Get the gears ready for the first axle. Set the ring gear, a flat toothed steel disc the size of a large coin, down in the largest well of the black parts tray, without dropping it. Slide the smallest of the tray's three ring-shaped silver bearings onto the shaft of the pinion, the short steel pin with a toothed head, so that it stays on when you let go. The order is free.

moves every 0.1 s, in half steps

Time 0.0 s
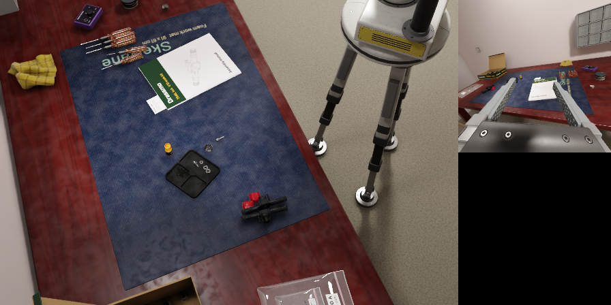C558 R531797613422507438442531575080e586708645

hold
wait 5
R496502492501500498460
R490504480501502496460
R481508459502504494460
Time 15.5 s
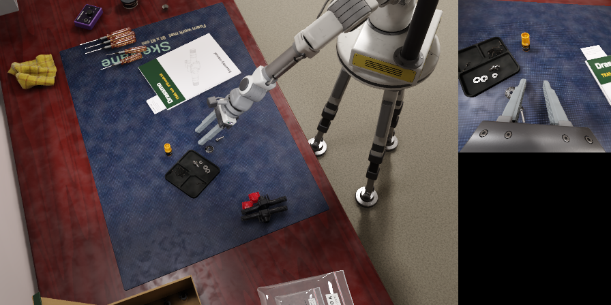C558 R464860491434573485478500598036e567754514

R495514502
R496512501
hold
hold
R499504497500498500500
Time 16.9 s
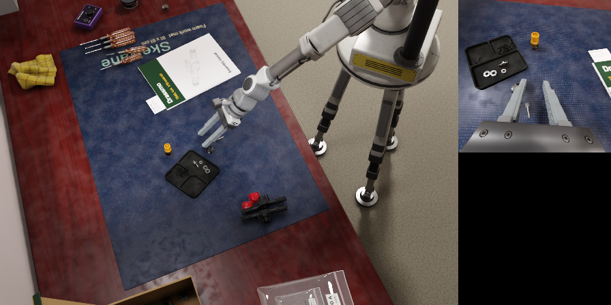C558 R467859488434572479470501596035e571755511

R501510496503500497500
R500504500503504497500
R493502508501510498500
R486504516500514500500
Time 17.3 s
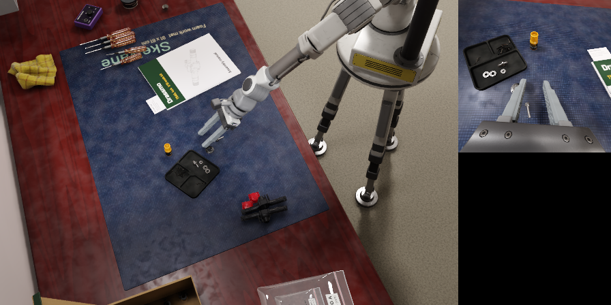C558 R467859488434573481473500596036e570754512

R484510515500512500500
R488514509
R494514504
R494516504
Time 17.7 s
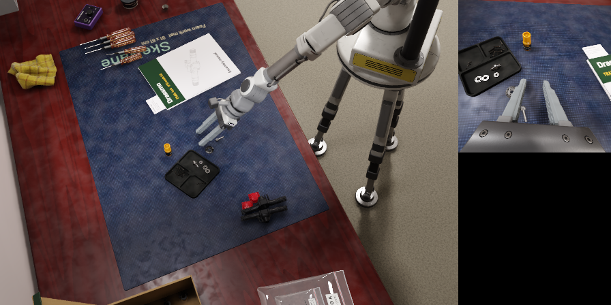C558 R465860490433573485478500598036e569756512

hold
hold
R494510504501500498500
R492504505
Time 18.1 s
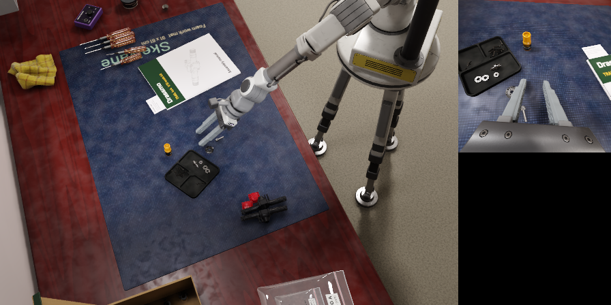C558 R465860490433573485478500598036e569756512

R485502512
R476500519
R477506515
R487512508
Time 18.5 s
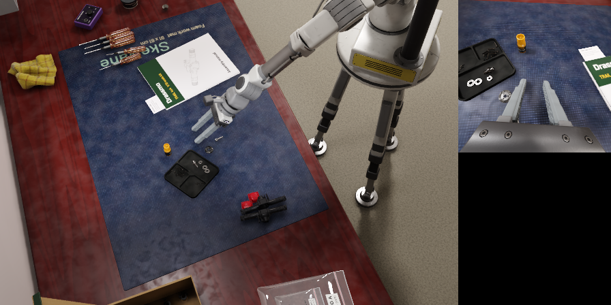C558 R461860493433573485478500598036e565755515

R495514502
hold
R495516502
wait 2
R498508499
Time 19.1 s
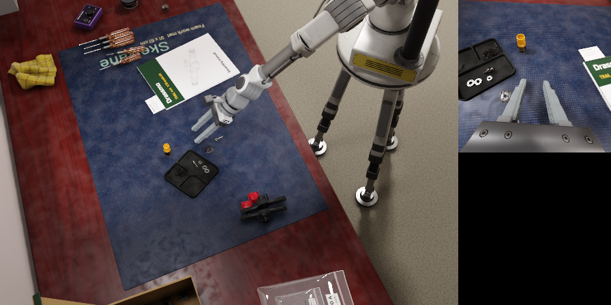C558 R461860493433573485478500598036e565756515

R501500496501496498500
R510496489500488500500
R523494478500480500500
R528496474500478500500
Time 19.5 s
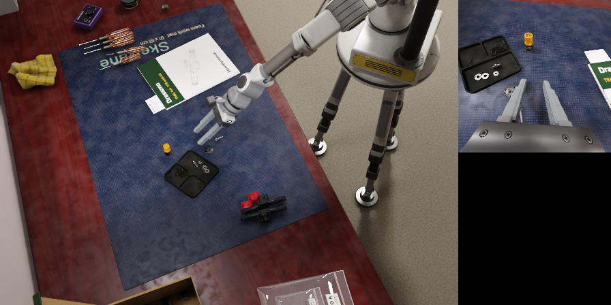C558 R464859490435573479469500595036e566755515

R526500475500478500500
R519510483500486500500
R510516489
R502514494
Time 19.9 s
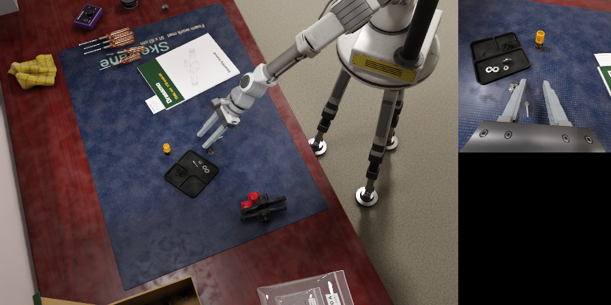C558 R467860487436573474462500593036e568755513

R502514494
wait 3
R501506496
R501500498501504498500
R497496503501512498500
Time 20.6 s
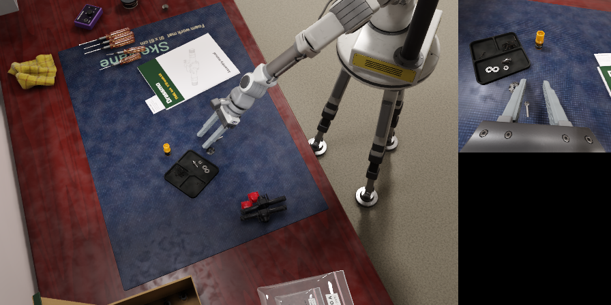C558 R467860487436573475463500593036e568755513

R492492510500518500500
R488494517500522500500
R491502514500522500500
R492510510
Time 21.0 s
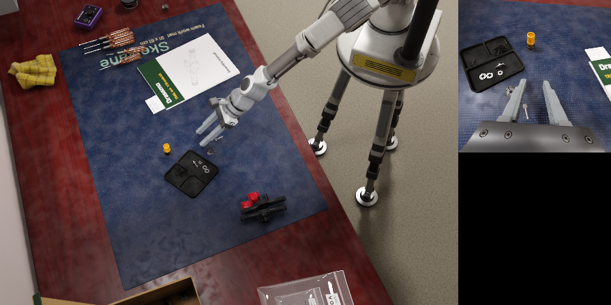C558 R465859490434573484476500597036e568754513

R494516506500506500500
R494512504
R494514504
hold
